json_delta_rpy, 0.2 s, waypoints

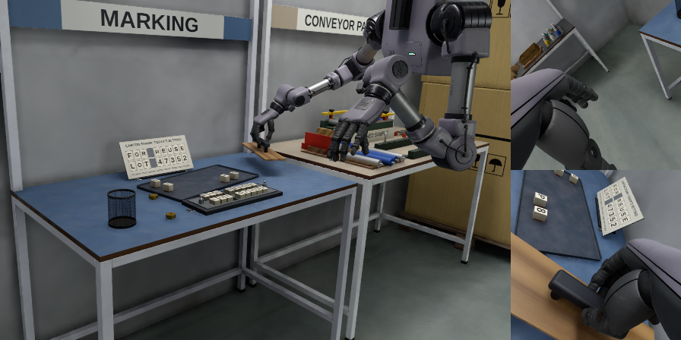R 381 -514 112, 0 -1 -100, 99 11 0, 18, tips 15 31 124, 22 63 125, 5 64 124, -12 41 57, -27 39 52. L 380 330 260, 1 0 -100, -91 -42 -1, 96, tips 15 12 123, 26 -105 124, 5 -106 125, -16 -106 122, -40 -102 103. Base. Camera 865 1355 501, -23 -94 -26, -97 22 5

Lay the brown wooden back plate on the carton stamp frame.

{"right": {"position": {"x": -0.6, "y": 0.9, "z": 5.0}, "rotation": {"roll": 0.1, "pitch": 0.0, "yaw": 0.0}, "grip": 0.03, "thumb": {"thumb_x": 4.0, "thumb_y": 26.0, "thumb_z": -10.0}, "index": {"index_x": -1.0, "index_y": -15.0, "index_z": -5.0}, "middle": {"middle_x": 0.0, "middle_y": -13.5, "middle_z": -5.7}, "ring": {"ring_x": 0.1, "ring_y": 0.1, "ring_z": -0.1}, "little": {"little_x": 0.2, "little_y": 0.3, "little_z": -0.8}}, "left": {"position": {"x": 0.0, "y": 0.3, "z": 0.2}, "rotation": {"roll": 0.1, "pitch": 0.0, "yaw": 0.0}, "thumb": {"thumb_x": 0.0, "thumb_y": -0.1, "thumb_z": 0.0}, "middle": {"middle_x": 0.0, "middle_y": 0.1, "middle_z": 0.0}}, "base": {"forward": 0.1, "left": 0.3, "turn_left": 0.0}}
